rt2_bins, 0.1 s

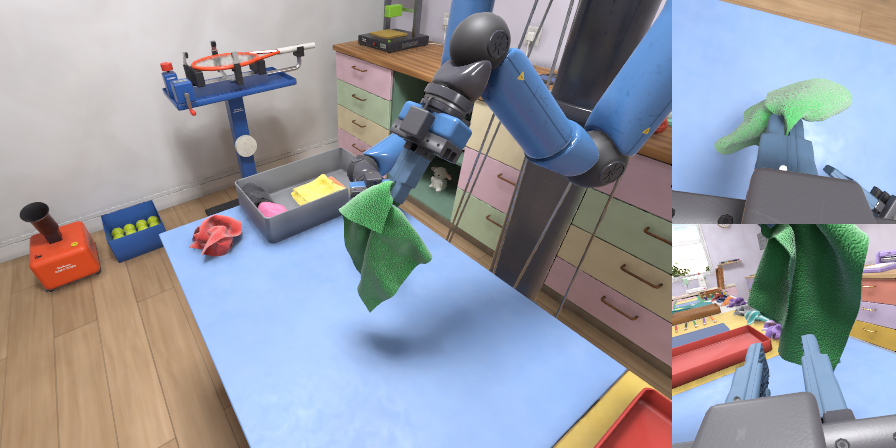R 487 -7 193, 46 88 12, 88 -47 1, 29. L 534 71 311, 60 2 -80, 4 -100 0, 3. Base. Camera 850 402 607, -42 -66 -62, -83 56 -3

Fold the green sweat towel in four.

0 128 130 128 130 127 128 176 128 128 129 128 128 130 249 128 128 128
